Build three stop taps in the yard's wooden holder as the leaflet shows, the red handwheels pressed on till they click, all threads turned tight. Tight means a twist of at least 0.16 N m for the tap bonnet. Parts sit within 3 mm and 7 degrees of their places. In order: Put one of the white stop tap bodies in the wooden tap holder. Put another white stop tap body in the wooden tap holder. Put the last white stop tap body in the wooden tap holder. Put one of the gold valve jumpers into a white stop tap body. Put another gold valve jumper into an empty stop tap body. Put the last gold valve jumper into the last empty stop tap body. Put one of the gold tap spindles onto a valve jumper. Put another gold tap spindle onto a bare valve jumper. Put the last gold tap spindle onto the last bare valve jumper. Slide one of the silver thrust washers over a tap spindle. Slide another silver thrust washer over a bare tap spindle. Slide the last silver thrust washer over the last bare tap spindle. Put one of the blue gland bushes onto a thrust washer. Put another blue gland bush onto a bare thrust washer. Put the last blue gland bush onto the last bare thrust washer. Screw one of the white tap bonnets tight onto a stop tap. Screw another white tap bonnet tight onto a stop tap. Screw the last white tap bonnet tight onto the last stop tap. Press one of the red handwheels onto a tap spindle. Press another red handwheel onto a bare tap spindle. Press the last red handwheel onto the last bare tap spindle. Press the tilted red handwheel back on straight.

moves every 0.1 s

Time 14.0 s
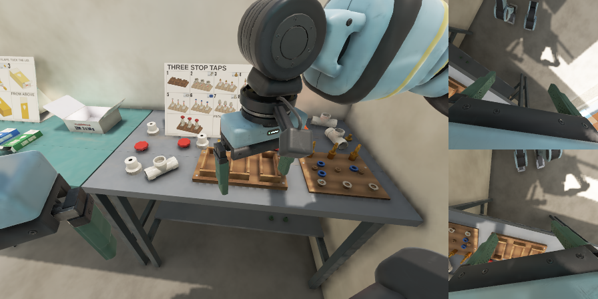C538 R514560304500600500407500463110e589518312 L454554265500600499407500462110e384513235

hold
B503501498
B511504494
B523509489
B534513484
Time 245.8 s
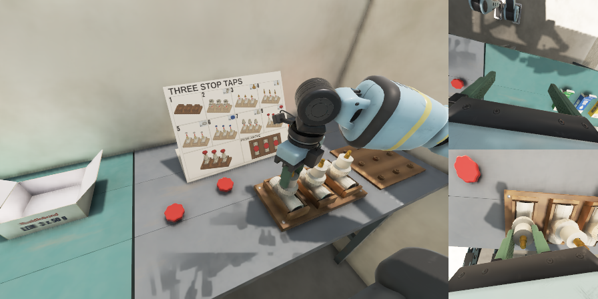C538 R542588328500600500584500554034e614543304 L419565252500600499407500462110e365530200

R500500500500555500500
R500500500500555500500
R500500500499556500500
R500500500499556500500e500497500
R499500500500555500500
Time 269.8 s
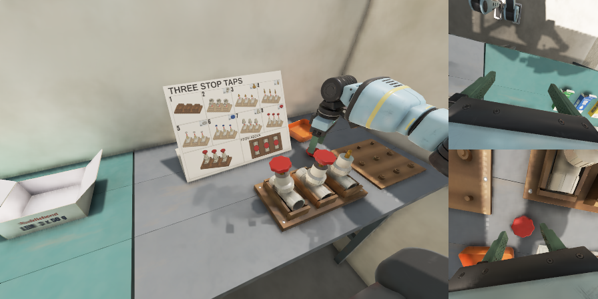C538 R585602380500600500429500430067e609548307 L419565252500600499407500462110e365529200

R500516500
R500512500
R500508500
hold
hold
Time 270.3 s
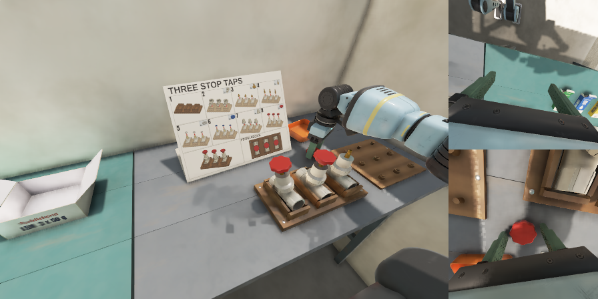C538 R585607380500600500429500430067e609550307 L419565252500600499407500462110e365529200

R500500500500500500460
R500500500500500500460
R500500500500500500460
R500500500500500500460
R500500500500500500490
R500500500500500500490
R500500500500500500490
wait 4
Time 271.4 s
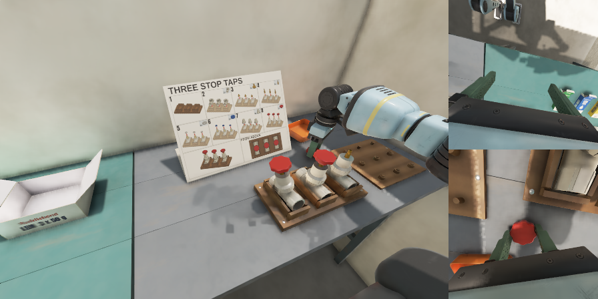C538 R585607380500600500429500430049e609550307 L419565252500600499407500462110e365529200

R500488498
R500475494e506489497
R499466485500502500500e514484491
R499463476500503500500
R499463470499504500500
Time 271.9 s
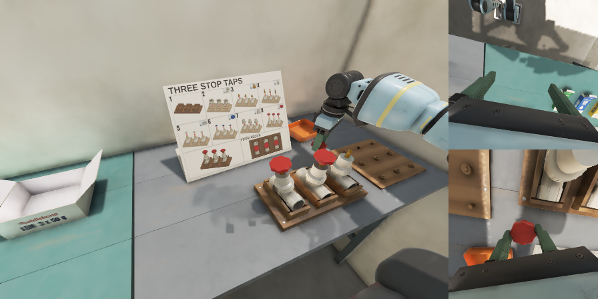C538 R584595374500600501427501432049e614545303 L419565252500600499407500462110e366529200

R499462469499504500500
R498463468499504500500
R498463468499504500500
R499464468499504500500
R499467469499504500500
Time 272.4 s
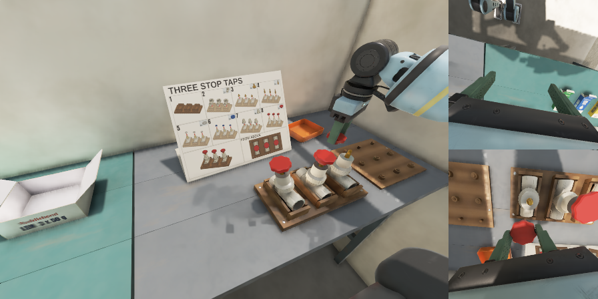C538 R584574357501600501422501437049e623540295 L419565252500600499407500462110e365529200

R499482476
R499498484499502500500
R499505493
R499503498500500501500
hold
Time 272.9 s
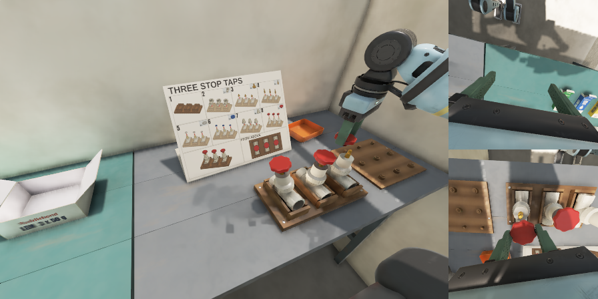C538 R583571349500600500420500440049e627540292 L419565252500600499407500462110e365529200

hold
R506500493
R511500487
R511501488
R506503492
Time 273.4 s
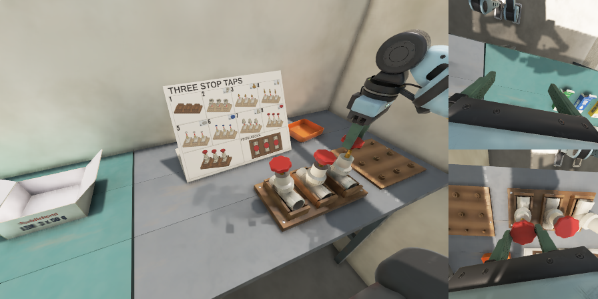C538 R586571345500600500420500440049e630541288 L419565252500600499407500462110e365529200

R502505497
R501506499
R501508500
R500509500
R499509500
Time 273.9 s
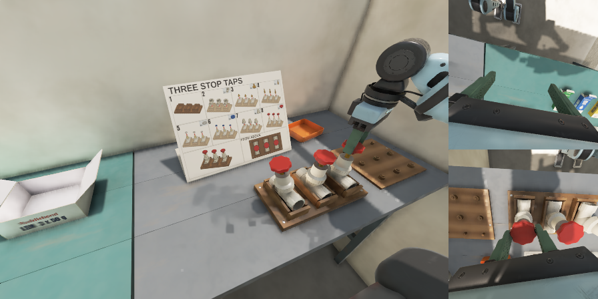C538 R587575345500600500420500440049e631542286 L419565252500600499407500462110e365529200

R500508500
R500507500
R500510500
hold
hold
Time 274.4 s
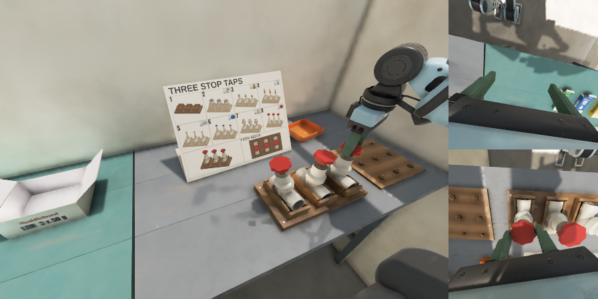C538 R587576345500600501420501440049e632542286 L419565252500600499407500462110e366530200

R500506500
R500504500
R500501500
R500499500
hold
R500499500
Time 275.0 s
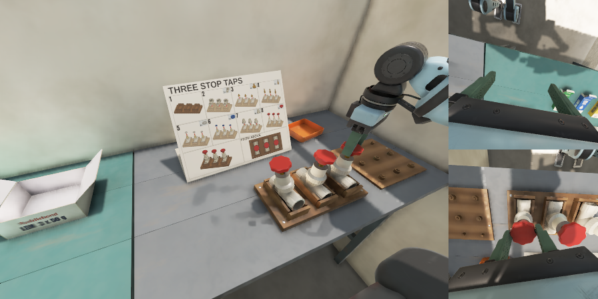C538 R587576345500600500420500440049e631542286 L419565252500600499407500462110e365529200

hold
hold
R500499500500500500513
hold
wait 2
R500494500
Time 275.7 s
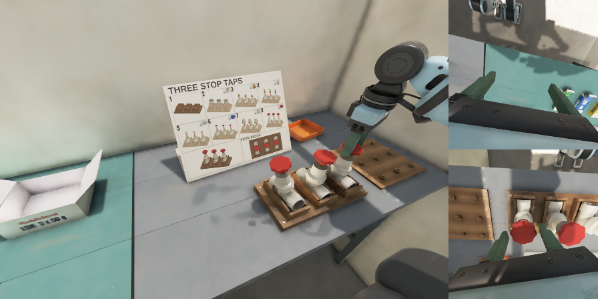C538 R587576345500600500420500440062e631542286 L419565252500600499407500462110e365529200

R500482501
R498474508e490492511
R495473521e483488520 Le500498499
R493477534
R492483542
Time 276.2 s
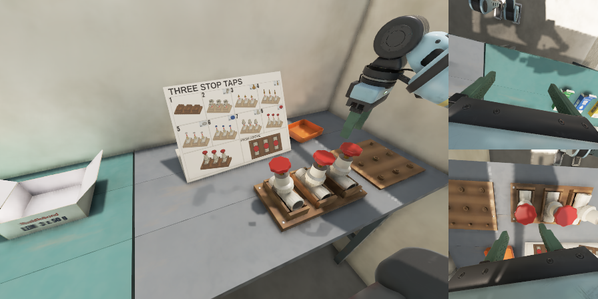C538 R585564353500600500420500440062e624538294 L419566252500600499407500462110e365530200

R494487545
R498487546
R511489536501500499500
R530493518
R544496501
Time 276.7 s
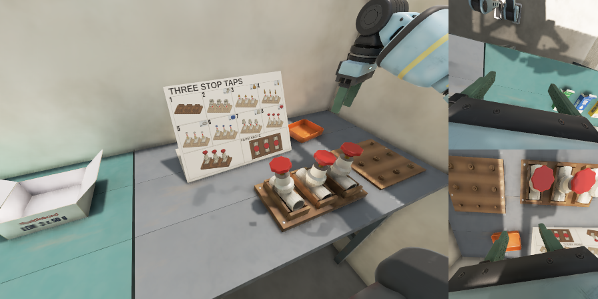C538 R589558372500600499420500439062e611533305 L419566252500600499407500462110e366529200

R548500490e523499483
R538506488
R523514492
R510515497
R503508499
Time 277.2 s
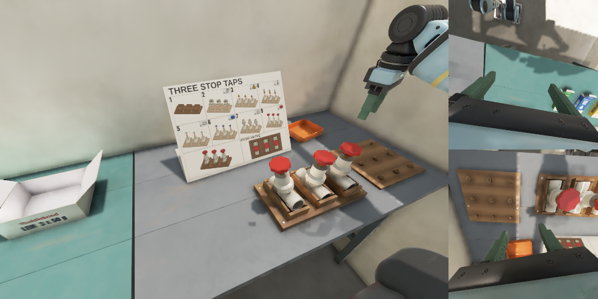C538 R606562368500600500420500440062e620535298 L419565252500600499407500462110e365529200

hold
hold
R488500494500502498505
R475500487500503496500
R464500481501504495500
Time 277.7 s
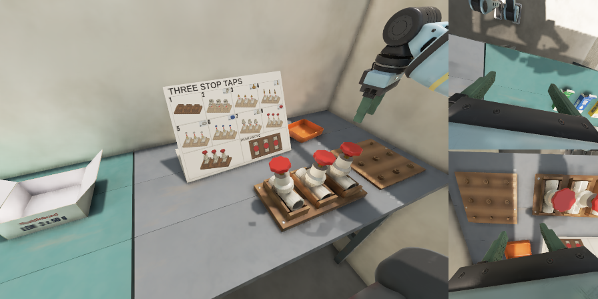C538 R601563365503600500419503441067e621536298 L419565252500600499407500462110e365529200

R458499478501505495500
R456499476500505494500
R455499477500505494500e492493506 Le500500500
R455499476500506494500e490485506
R456498476500506494500e486483509
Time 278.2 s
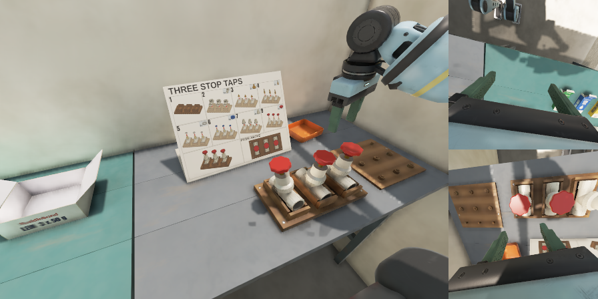C538 R577562353515599501415513450067e618533299 L419565252500600499407500462110e365529200

R456498476500505494500e483485511
R455499477500505495500e479485513
R455500476499506495500e475484514
R456499476499505494500e471481514
R456500476499505494500e468476512
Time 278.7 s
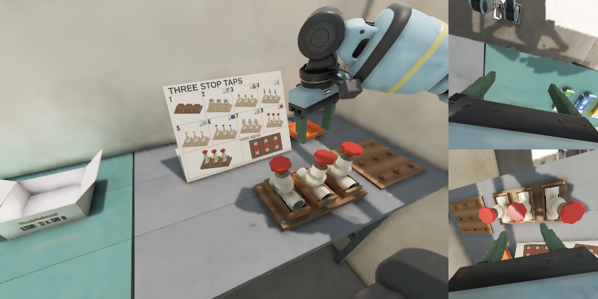C538 R553561340526597499412523458067e605525306 L419565252500600499407500462110e365529200

R457503477500505495500e467473509
R463506480500503497500e471480507
R470509484499501499500e476491507
R476511488499501500500
R480510490
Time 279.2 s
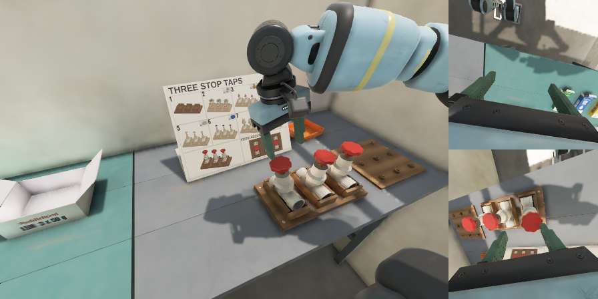C538 R535565330531595497412528463067e591516311 L419565252500600499407500462110e366529200

R489506494
R496502498
hold
hold
R502508500
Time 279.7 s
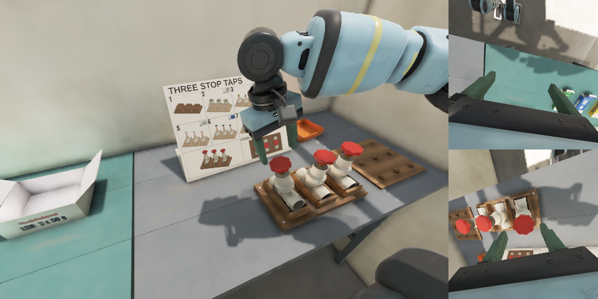C538 R532567329531595497411528463067e589517312 L419565252500600499407500462110e366529200

R504516499
R506519499
R506517500
R504513500
R503508500
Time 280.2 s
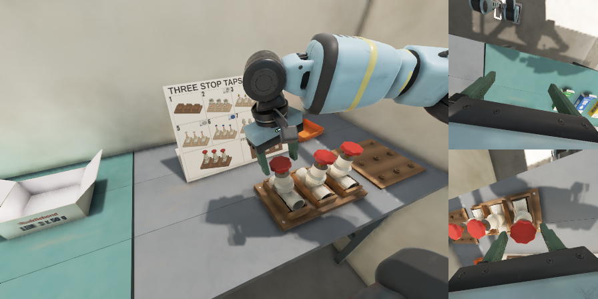C538 R534575328531595497411528463067e591521312 L419565252500600499407500462110e365529200

R501504500
hold
hold
R500499500500500500460
R500499500500500500460
R500500500500500500460
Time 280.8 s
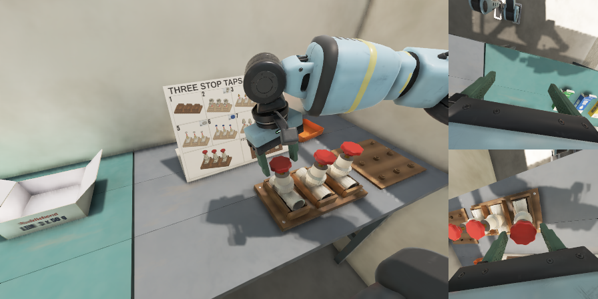C538 R534576328531595497411528463067e592521312 L419565252500600499407500462110e365529200

hold
hold
R500500500500500500460
R500500499500500500490
R500500499500500500490
R501500500500500500490
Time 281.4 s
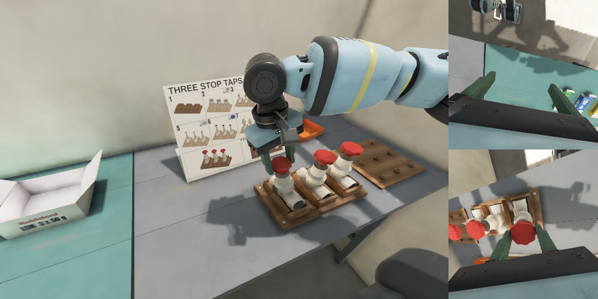C538 R535576328531595497411528463049e592521312 L419565252500600499407500462110e365529200

R502500500500500503500
R505500499500500505500
R506500499501500506500
R507501499500500506500
R506501500500500507500
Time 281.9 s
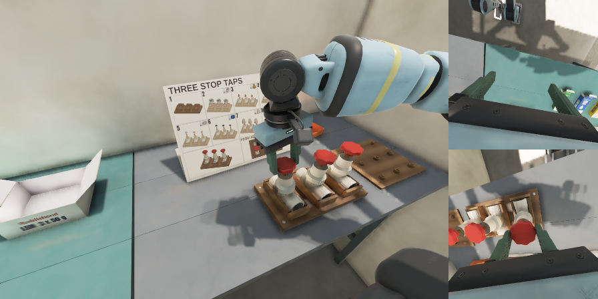C538 R537576328522598498409519463049e598523310 L419565252500600499407500462110e365529200

R505499500501501507500
R505500500501501506500
R506500500501500506500
R506500500501500506500
R505500500500500506500
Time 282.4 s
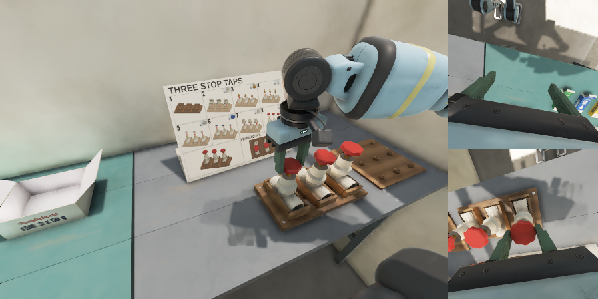C538 R540576328510600499407509464049e607526306 L419565252500600499407500462110e365529200

R505500500500500506500e515502491
R505501499501500506500
R505501499501500505500
R504501500500500504500
hold
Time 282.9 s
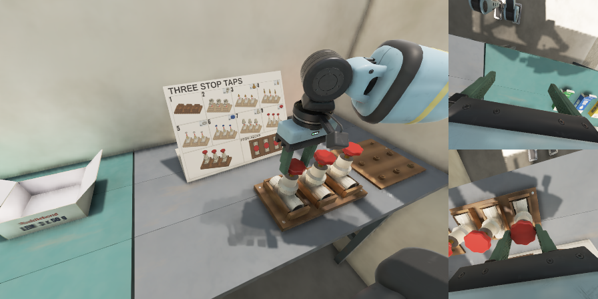C538 R543577328500600500407500464049e613528302 L419565252500600499407500462110e365529200

R501500500500500501500
hold
hold
R500500500500500500515
hold
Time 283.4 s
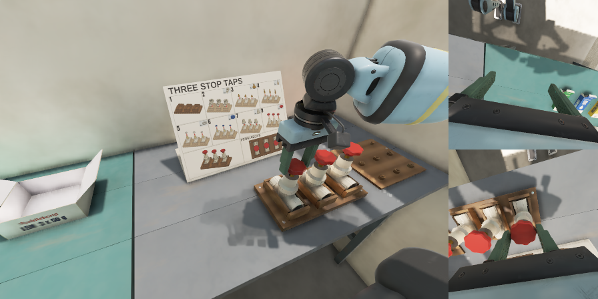C538 R543577328500600500407500464060e614528302 L419565252500600499407500462110e365529200

hold
hold
R500498500
R500487500
R500475500
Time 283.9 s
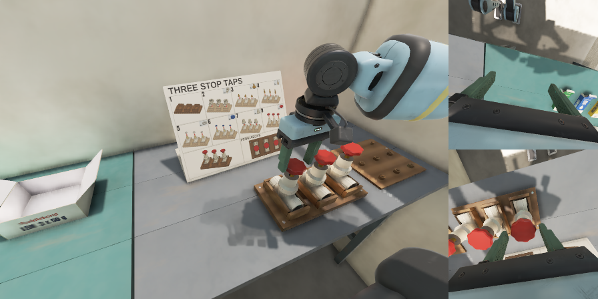C538 R543573328500600500407500464064e614528301 L419565252500600499407500462110e365529200

R500468499
R501465497
R504467488
R508470480e506488491
R510477477
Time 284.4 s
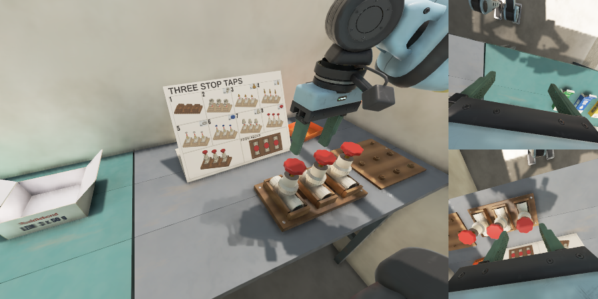C538 R545556322500600500407500464064e615522299 L419565252500600499407500462110e365529200

R509485479
R505493487
R502498496
hold
hold
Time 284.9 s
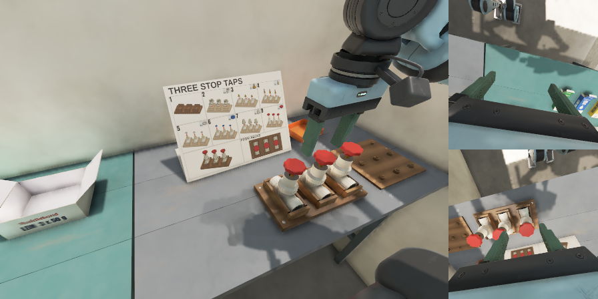C538 R547553317500600500407500464064e617521297 L419565252500600499407500462110e365529200

hold
hold
hold
hold
hold
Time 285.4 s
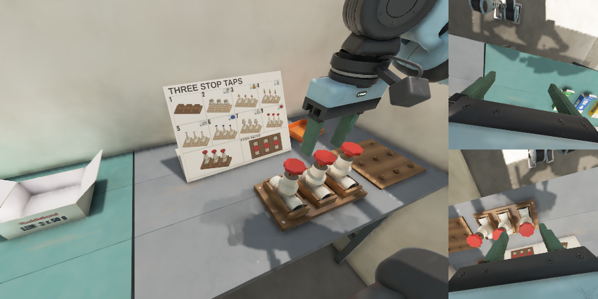C538 R547553317500600500407500464064e617521297 L419565252500600499407500462110e365529200

done
